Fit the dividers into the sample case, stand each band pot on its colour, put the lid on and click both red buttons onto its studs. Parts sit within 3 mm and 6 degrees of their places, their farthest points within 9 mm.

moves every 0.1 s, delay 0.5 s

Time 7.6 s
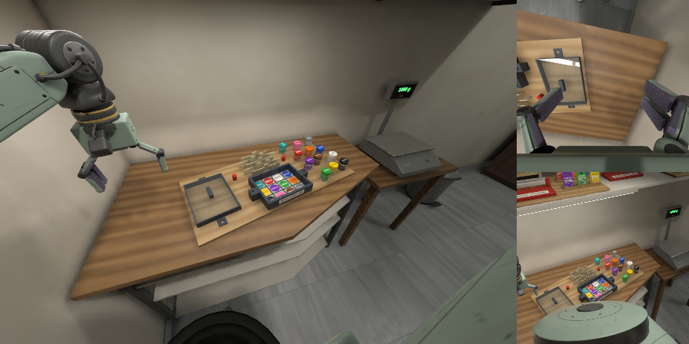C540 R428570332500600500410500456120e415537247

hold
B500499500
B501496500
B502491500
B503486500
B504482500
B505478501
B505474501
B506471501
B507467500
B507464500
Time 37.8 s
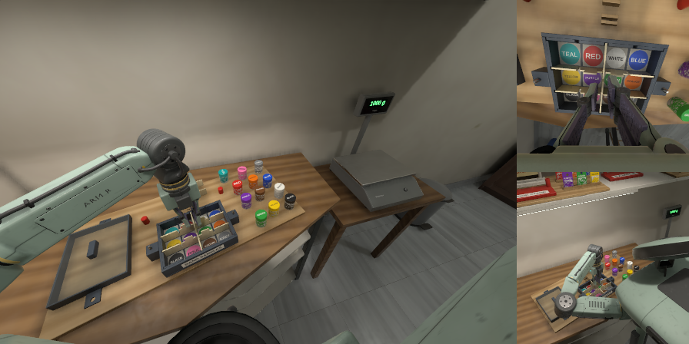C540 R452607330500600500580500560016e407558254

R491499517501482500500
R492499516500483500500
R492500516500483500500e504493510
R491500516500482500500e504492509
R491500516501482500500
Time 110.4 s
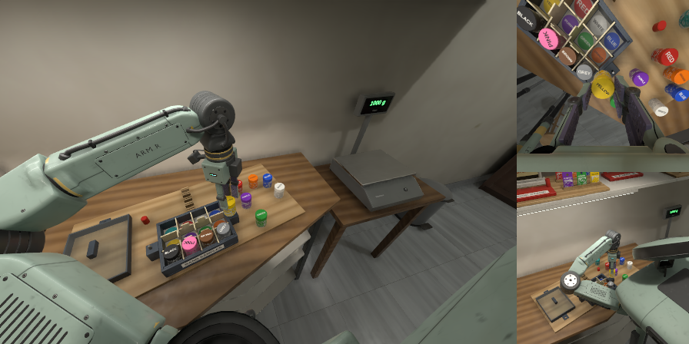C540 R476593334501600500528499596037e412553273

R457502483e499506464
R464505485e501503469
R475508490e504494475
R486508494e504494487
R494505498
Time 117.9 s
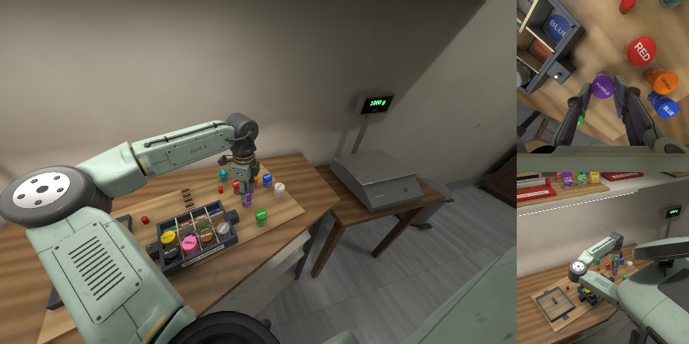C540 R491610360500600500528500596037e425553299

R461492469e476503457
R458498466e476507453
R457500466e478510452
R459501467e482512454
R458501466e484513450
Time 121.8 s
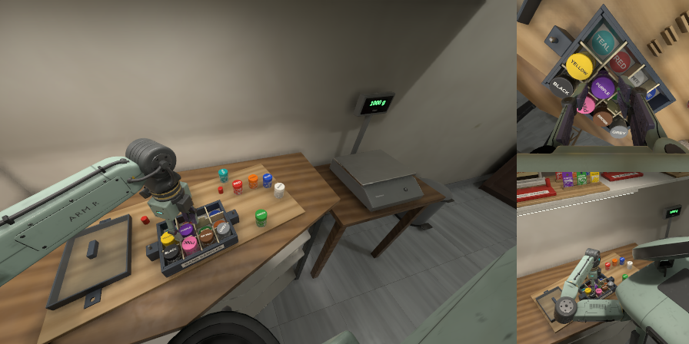C540 R448611325500600500528500596050e406560246

R546499512e508487538
R547500512e511488540
R548500513e514488542
R547500513e515492542
R546500513e515505547
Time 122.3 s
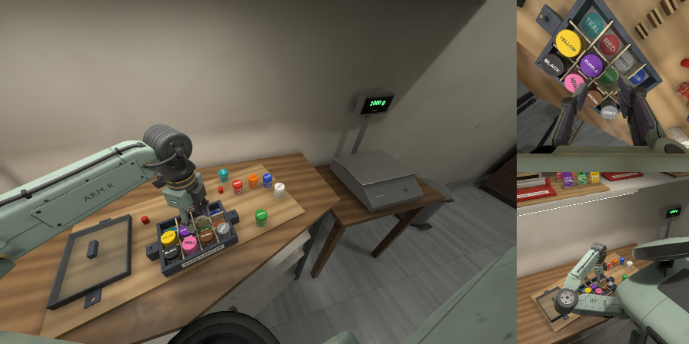C540 R463605329499600500528500596050e409553258

R545501513e517507547
R541503511e519501539
R535505509e519496530
R524507506
R513508504
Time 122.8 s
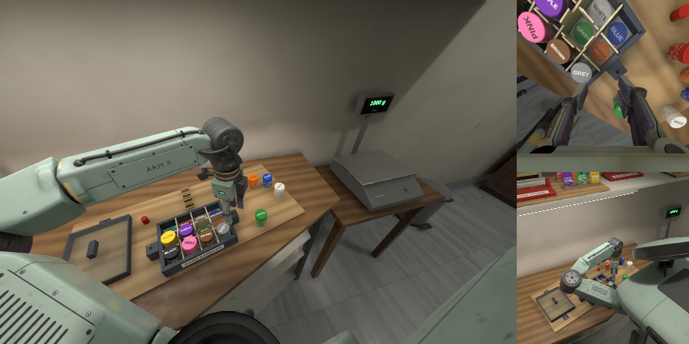C540 R488605336499600500528501596050e417549282

R505505502
hold
R500500500
hold
hold
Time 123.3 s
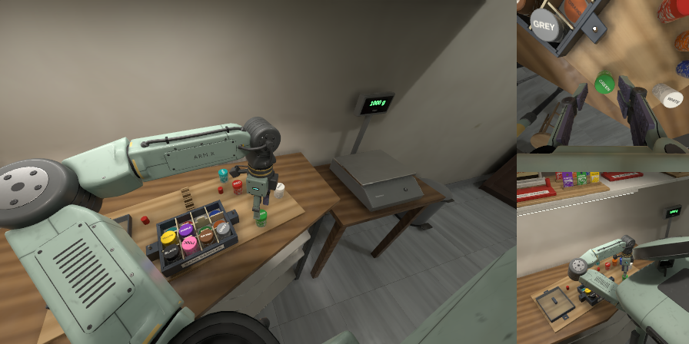C540 R505608340499600500528501596050e425549297

R500507500
R500514500
R500513500
R500508500501501499500
R500504499
R500502500500500500500
R500500500
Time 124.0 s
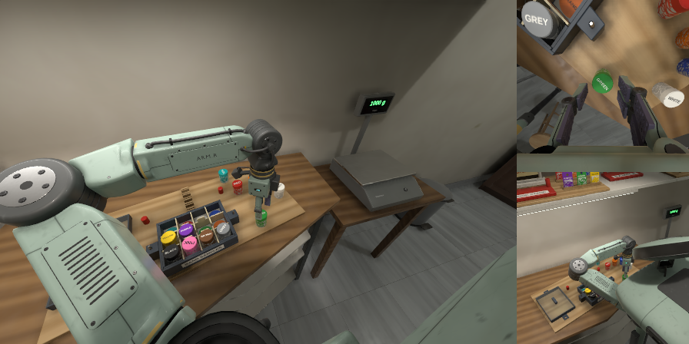C540 R505611340500600500528500596050e425550298

R500500500500500500485
hold
hold
hold
R500500500500500500496
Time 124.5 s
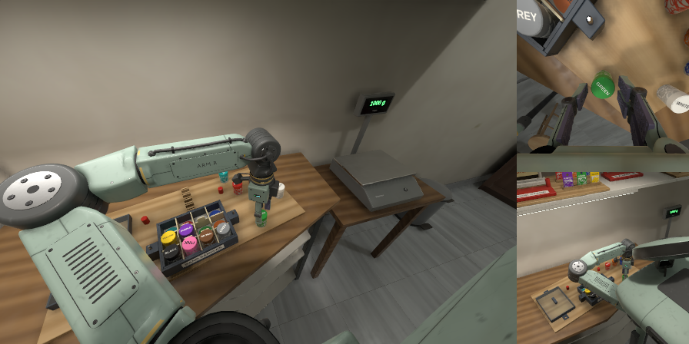C540 R505614340500600500529500596050e425552298

hold
hold
R500490500e502492498
R500479500
R500469500
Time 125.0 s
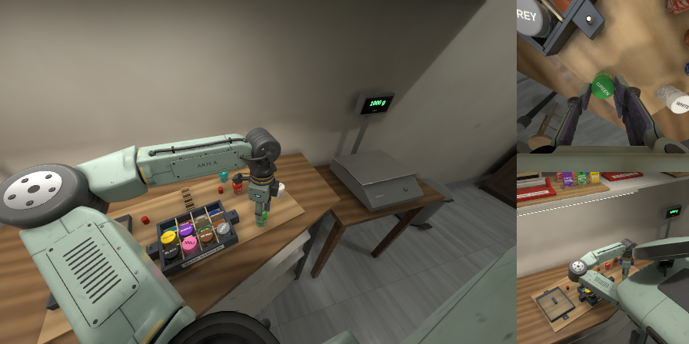C540 R505614340501600500529500596037e425552298

R498464500e502492497
R489466497e496496491
R477473495
R465484493
R457493492e479508468
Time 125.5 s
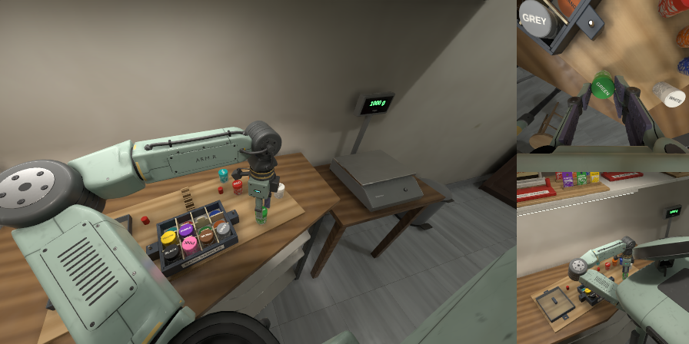C540 R505606340501600501529499596037e425548297

R453497490e479510464
R453499490e480512463
R453501490e483514464
R454502491e487507463
R460503492e491503466
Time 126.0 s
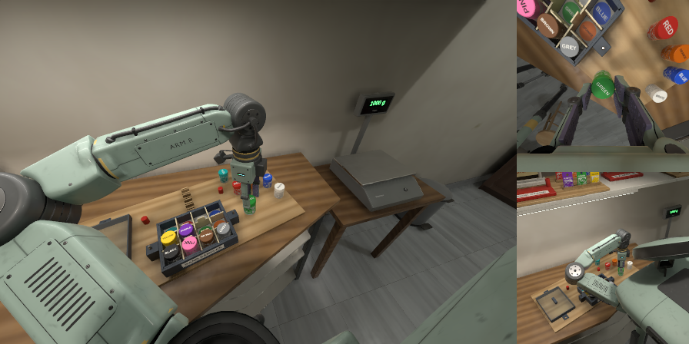C540 R491594337501600501529499596037e418549285

R465505493e494499468
R477508495e498495477
R486508497e500493485
R494505499
hold
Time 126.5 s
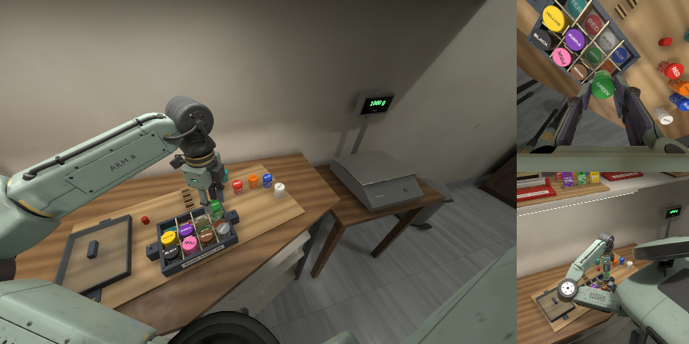C540 R466594332501600500529499596037e409555265

hold
hold
hold
R501511500
R501523499
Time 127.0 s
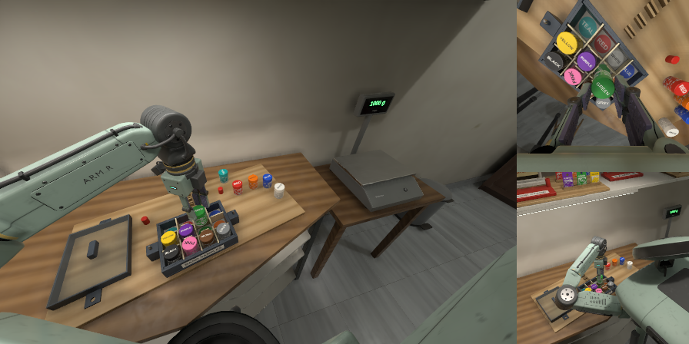C540 R459597331501600500529500596037e408554258

R500529499500499501500e498510500
R500528500e498509500
R500521500500500500500e498508500
R500513500
R500506500
R500501500
hold
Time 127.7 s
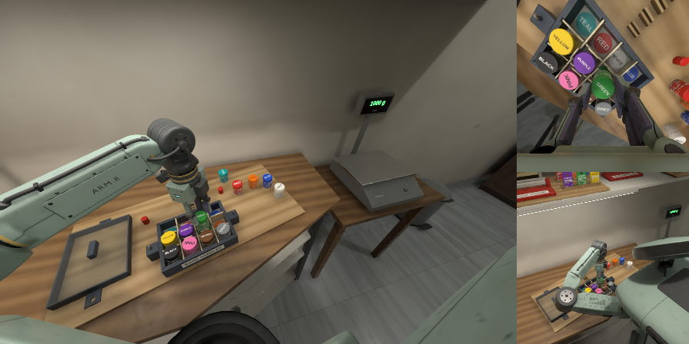C540 R459607331499600500528500596037e407558258

hold
R500500500500500500513
hold
hold
hold
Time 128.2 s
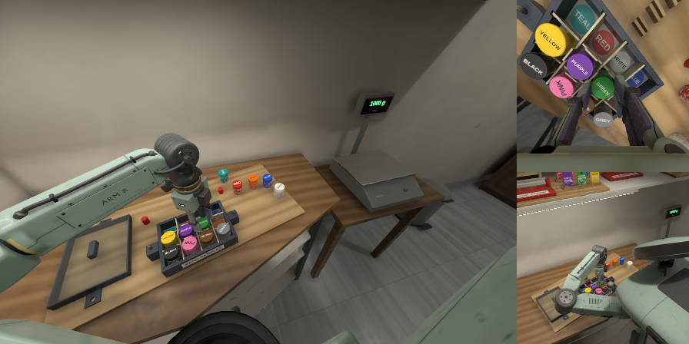C540 R459612331500600500528500596037e407560258

hold
hold
hold
hold
R500494500
R501489502
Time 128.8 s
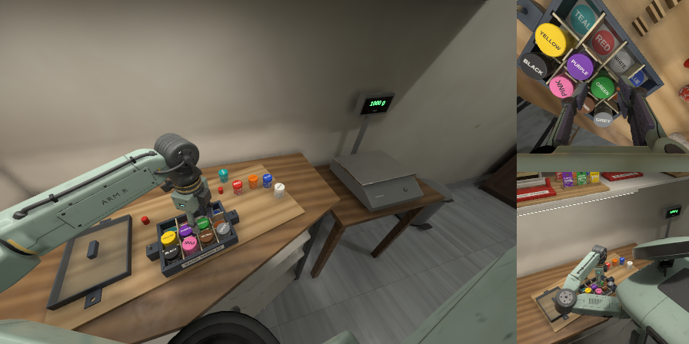C540 R459612331500600500528500596050e407560258

R508486511
R516487523
R524491535e513487543
R528496541e517488549
R530498544e520492551
R531500545e523496551
R530501544e525498547
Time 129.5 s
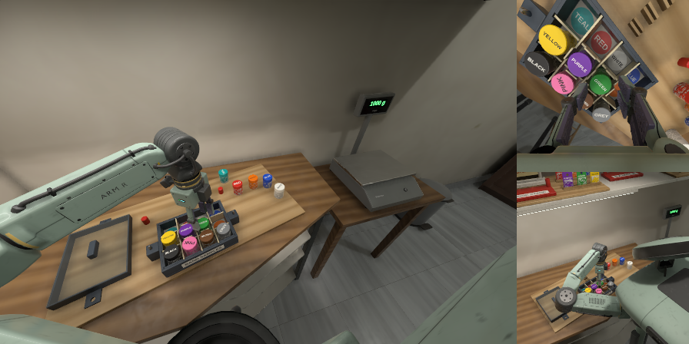C540 R462607334500600500528500596050e409557265

R531501545e528499546
R530501545e530500543
R530501544e532501541
R528502541e532503537
R524505536e529504530
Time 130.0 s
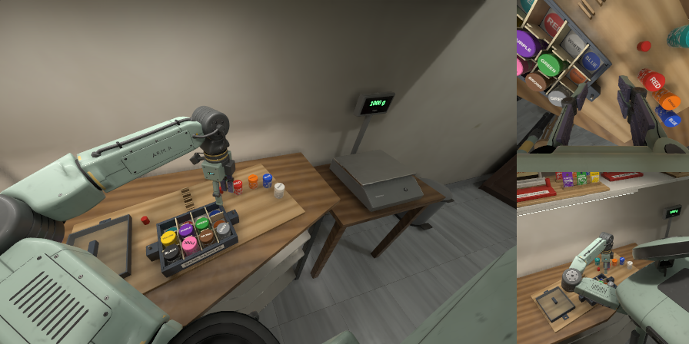C540 R477605357500600499528501596050e420553292

R517508526
R510510515
R504506507
R501502502
hold
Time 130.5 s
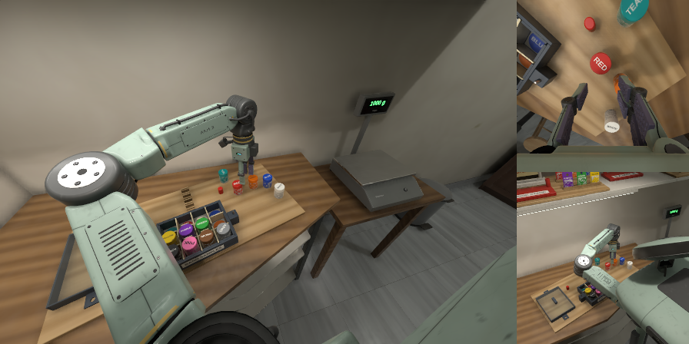C540 R493606380500600499528501596050e437554313

hold
hold
R500507499
R500513499
R500513500
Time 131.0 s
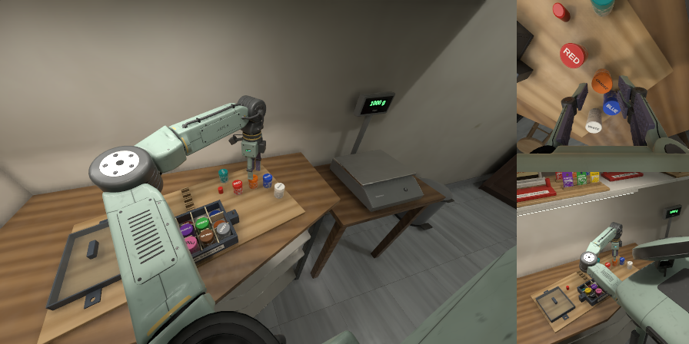C540 R497609386500600500528500596050e441555316

R500508500
R500504499
hold
hold
R500500501500500500485
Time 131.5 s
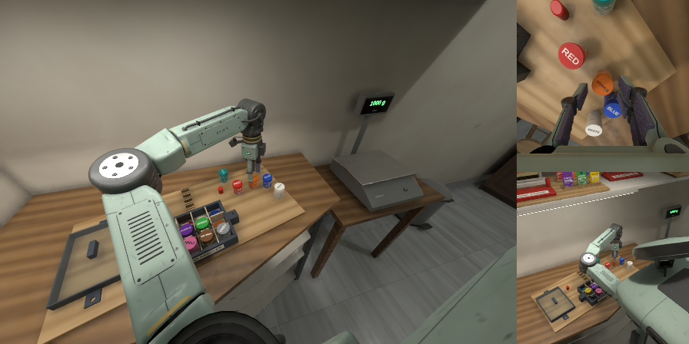C540 R497612386500600500528500596050e440558316

hold
hold
hold
R500500500500500500496
hold
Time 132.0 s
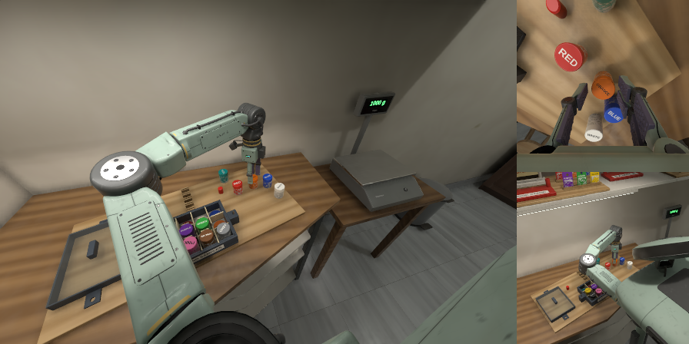C540 R497614385500600500528500596050e439558316

hold
R500490500
R500479500e503488498
R501469499e505483498
R499463497e505481497
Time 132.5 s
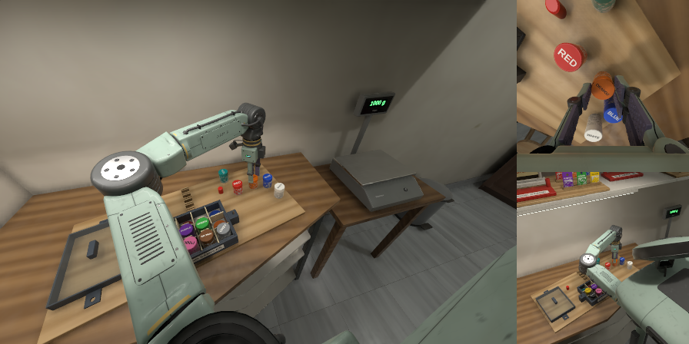C540 R497614386500600500528500596037e440558316

R493465488
R486472475
R479483463
R475492455e468494463
R473498452e467496458
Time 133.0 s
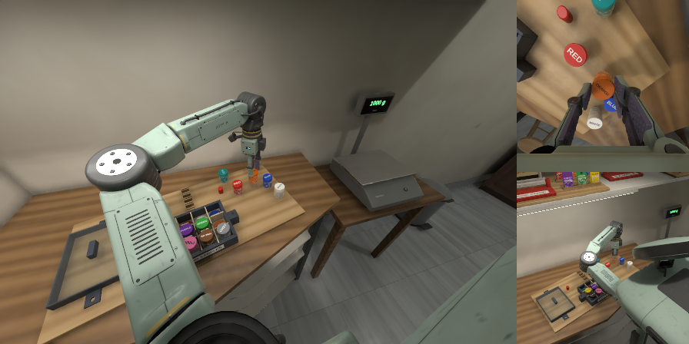C540 R497602385500600500528500596037e441552315

R473500451e469499457
R473501452e471502456
R474501453e474504455
R475503455e477507456
R477506460e481508459
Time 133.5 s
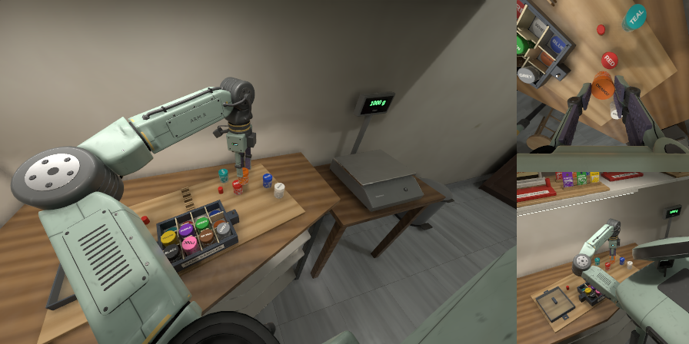C540 R486593365500600501528499596037e427547298

R484508472
R491509484
R496507493
hold
hold
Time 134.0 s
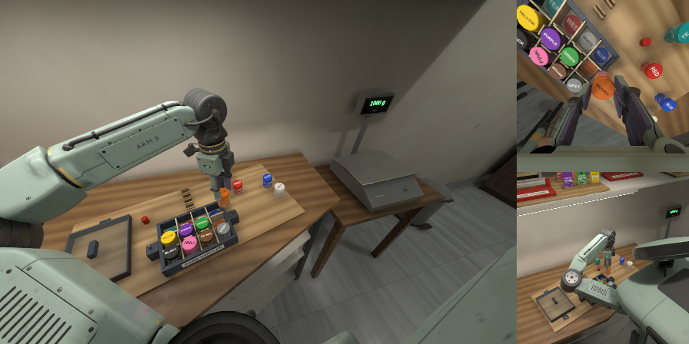C540 R472594341500600501528499596037e413550274

R500500500
hold
hold
R500512500
R499524500
R500529500e496512499
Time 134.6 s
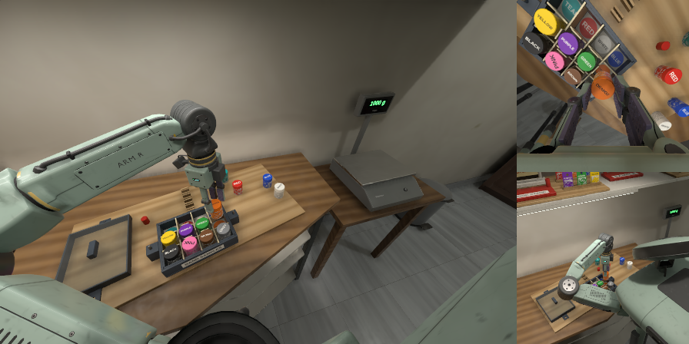C540 R470597337500600500528500596037e411552270

R500527500e497510499
R500522500e497509499
R500514500
R500506500
hold
hold
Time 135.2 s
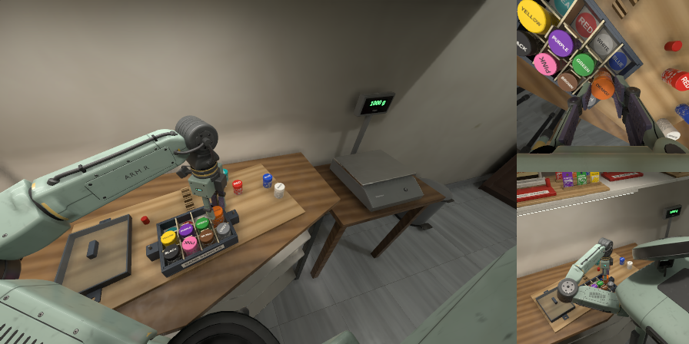C540 R469608337500600500528500596037e410557270

R500500500500501500513
hold
hold
hold
hold
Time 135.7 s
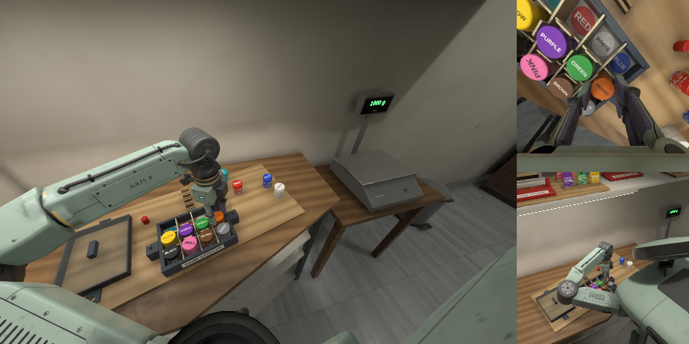C540 R469612337500600500528500596037e409558270

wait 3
R500495500
R500489501
R499486511
R498487523
R497491536e510494526
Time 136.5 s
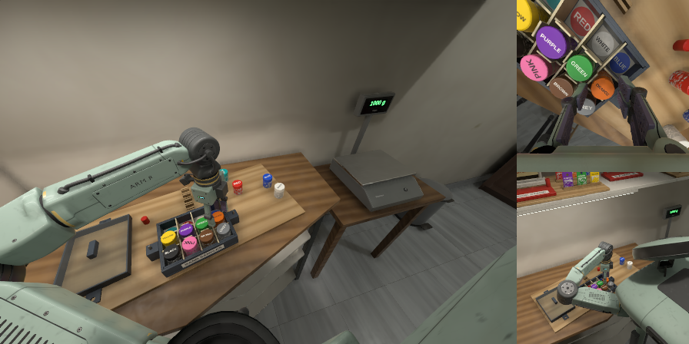C540 R469612337500600500529500596050e409559270

R497495545e513495532
R497498548e514498533
R497500549e515501533
R496501549e517502533
R496500549e519502533
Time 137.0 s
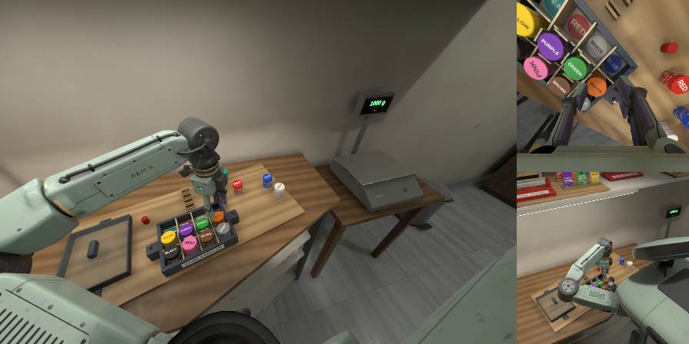C540 R469606346500600500529500596050e412556277

R496500550e521503533
R496502548e523504533
R497504543e522505528
R497506537e520505524
R498507526
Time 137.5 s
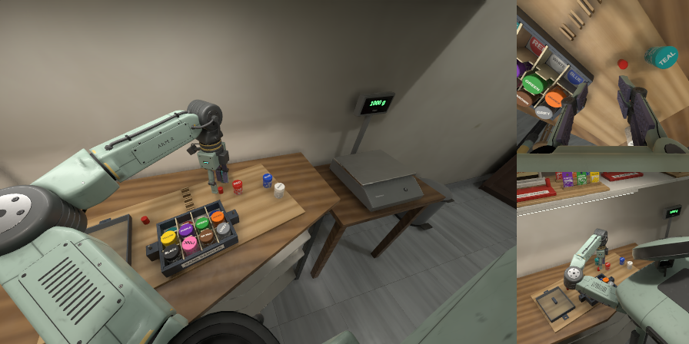C540 R467605372500600499529501596050e422556296

R499509515
R499506507
hold
hold
hold
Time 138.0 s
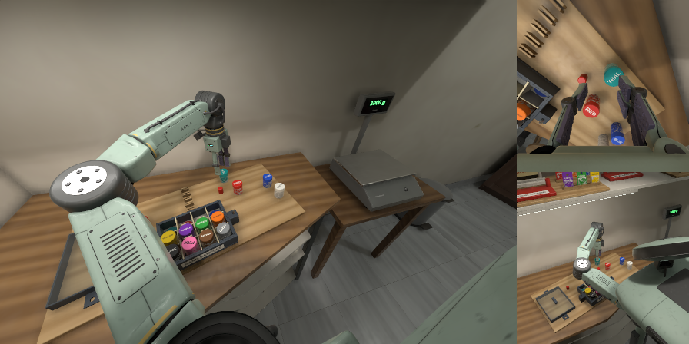C540 R466607393500600499529501596050e433559311

hold
R500507499500499500500
R500514499
R499514500
R499508500
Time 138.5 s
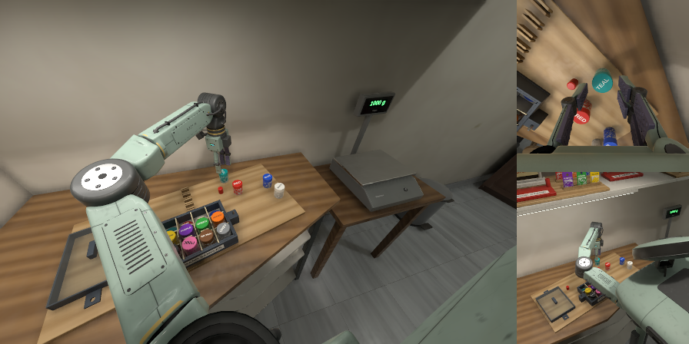C540 R465609395500600500529500596050e434560312

R500504500
hold
hold
R501500500500500500485
hold
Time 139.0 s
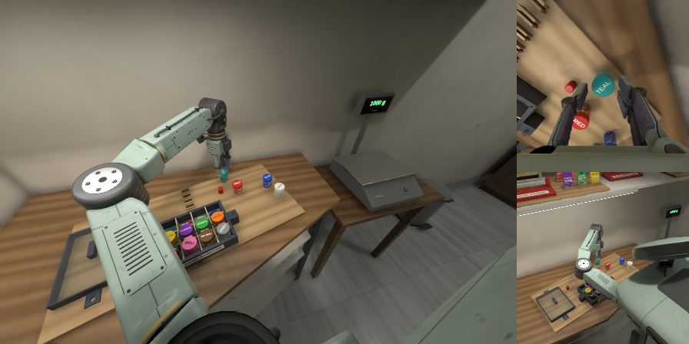C540 R465613395500600500528500596050e433562311

hold
hold
hold
R500500500500500500496
hold
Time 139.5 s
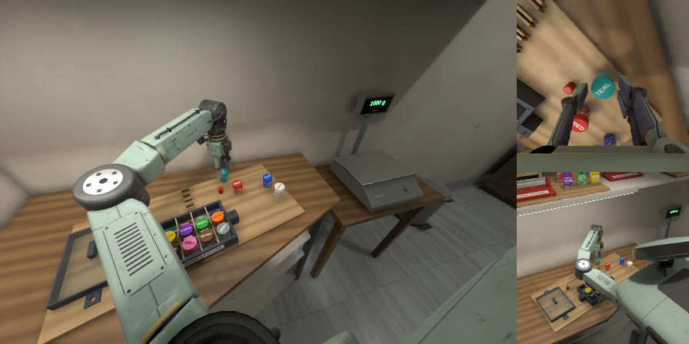C540 R465614395500600500528500596046e433563311

hold
hold
hold
R500495500
R500490500
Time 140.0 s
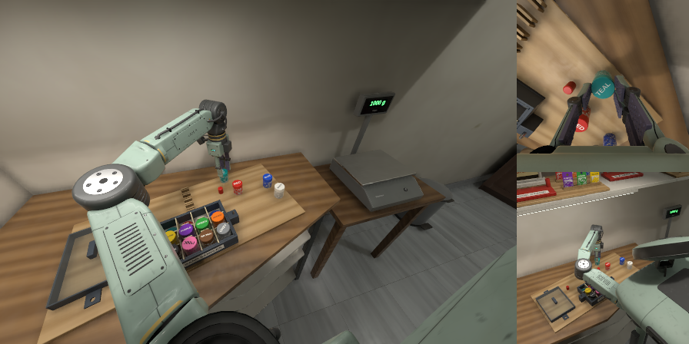C540 R465614395500600500528500596037e433563311

R500483500e502490498
R499477499e503486498
R495467492e499483493
R491461483e493481485
R485467470e483483474
R480480460e475490466
R477492456e471496459
R476498453e471499455
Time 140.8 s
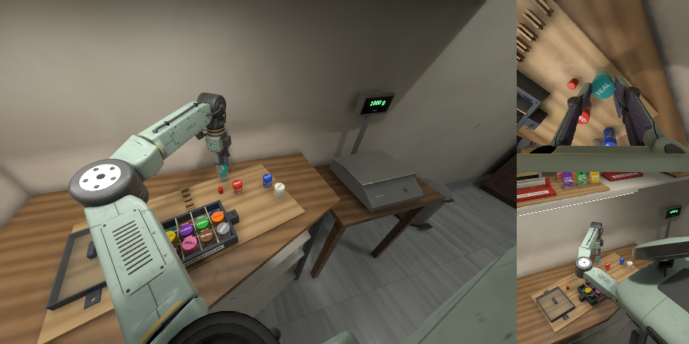C540 R465605394500600500528500596037e433557310

R477501453e474501455
R477501453499500499500e477503454
R476501454e480505454
R476501453e483505453
R476501452e486505451
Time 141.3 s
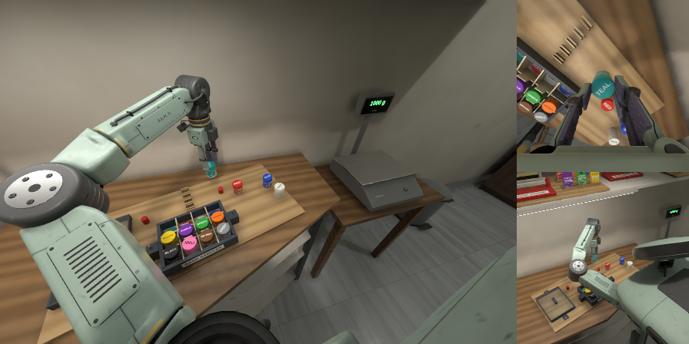C540 R455593375500600501528499596037e420551291

R477501454e489507453
R478503457e493503453
R481506463e499492455
R487508474e501493467
R492509484e500501481
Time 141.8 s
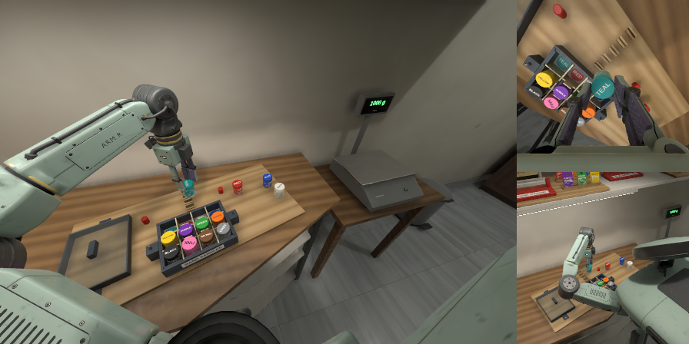C540 R442593350500600501528499596037e410553265

R496506494e500502493
Re500500498
hold
hold
hold
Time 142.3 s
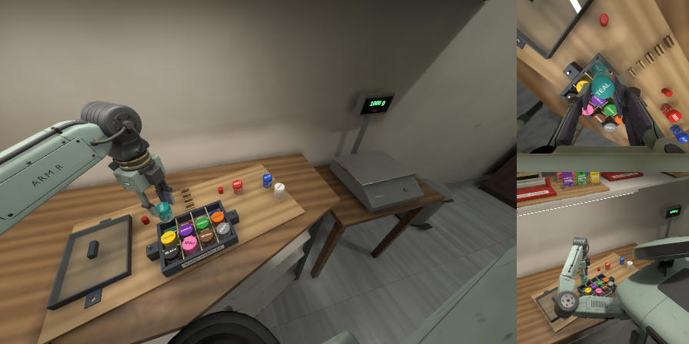C540 R432596331500600501528499596037e408553245

R500512500
R500524500
R500530500
R500528500500500501500e497512499
R500521500e499505499
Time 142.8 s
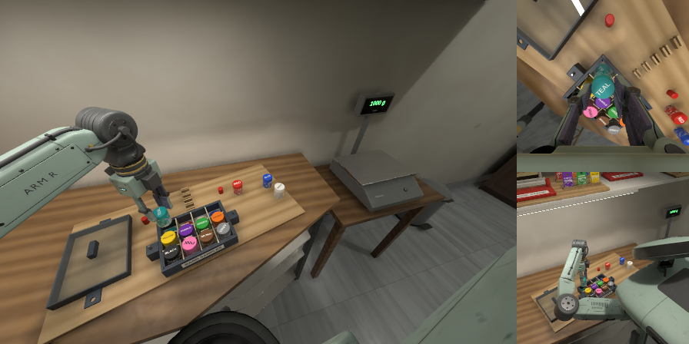C540 R432597330500600500528500596037e408553244

R500513500
R500506500
hold
hold
R500500500500500500513
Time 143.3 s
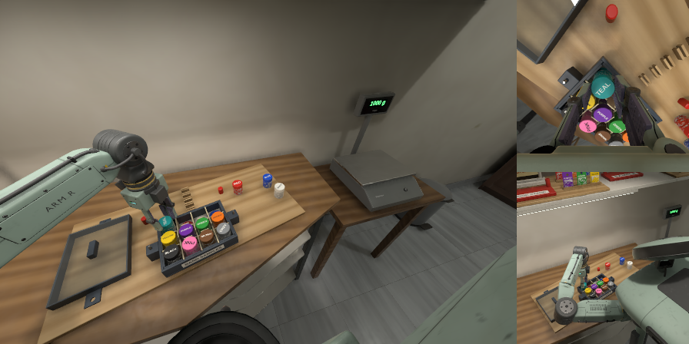C540 R432611330500600500528500596037e406559244

hold
hold
hold
hold
hold
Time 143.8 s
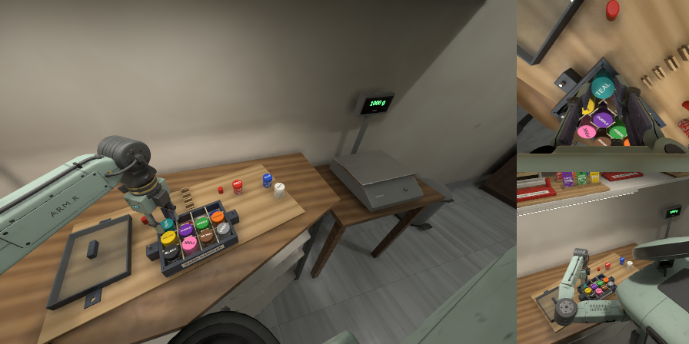C540 R432612330499600500528500596039e406560244

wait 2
R500494500
R502488502
R510486510
R521487520
R531491530e505487539
R537495536e507488546
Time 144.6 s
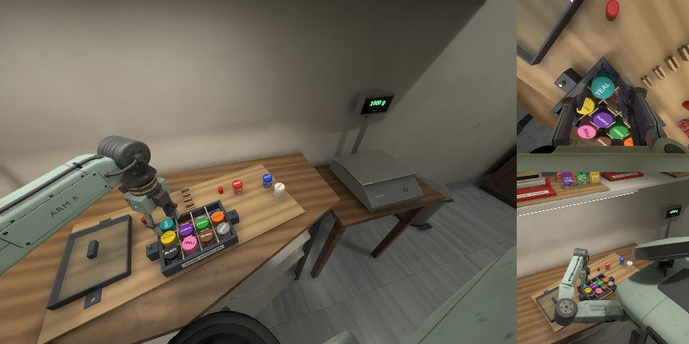C540 R432612330499600500528500596050e406560244

R539499537e510492549
R541500538e513493550
R540500538e516494549
R541500539e518498549
R539501538e521499546
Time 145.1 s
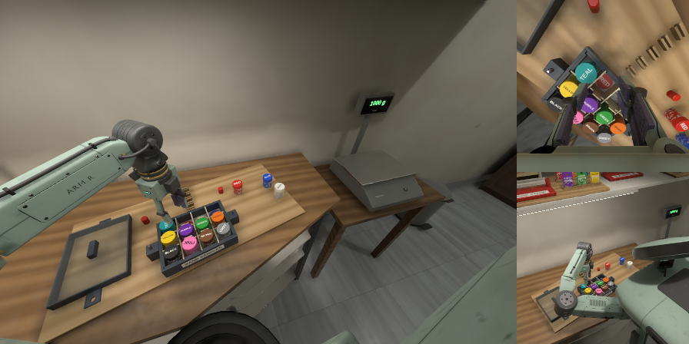C540 R444605342499600500528500596050e408554260

R540501538e524498545
R536502535e524500540
R533504531e523502535
R523508522e517504524
R512509513e509505513
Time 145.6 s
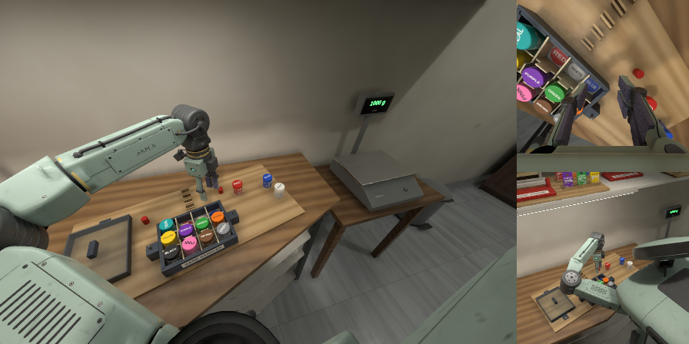C540 R464605361499600500528501596050e418552288

R505506506e503504505
Re500501501
hold
hold
hold
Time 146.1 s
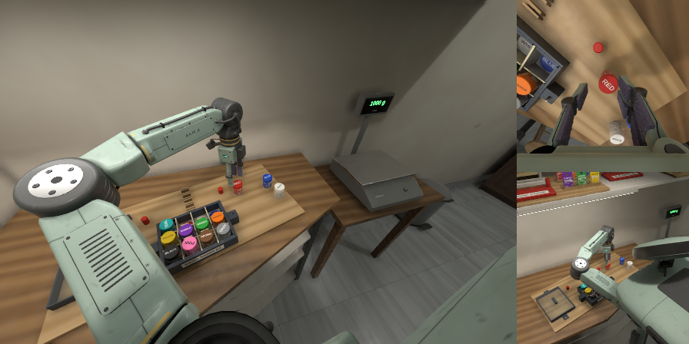C540 R481608376499600500528501596050e429553304

R500507500500500499500
R500513500
R499513500
R499509499500501500500
R500504499
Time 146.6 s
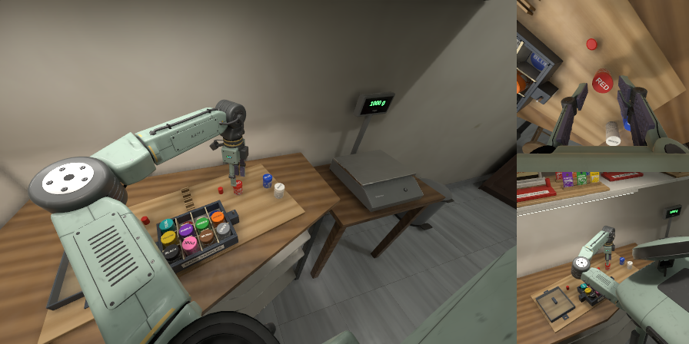C540 R482609377499600500528500596050e429553304

hold
R500500500500500500485
R500500500
hold
hold
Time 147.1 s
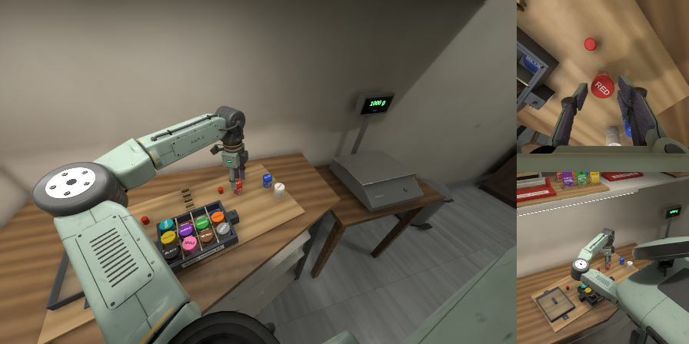C540 R482614377500600500529500596050e428557304

hold
R500500500500500500496
hold
hold
hold
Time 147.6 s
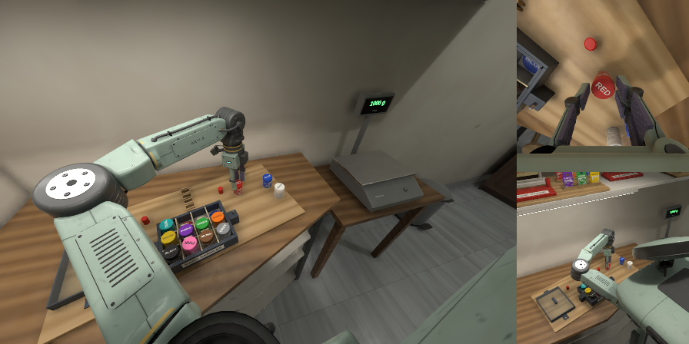C540 R482614377500600500529500596037e428557304

hold
R500491500
R500480500e503488498
R500468500e505482497
R498462498e505481496
R490464490
R480473479
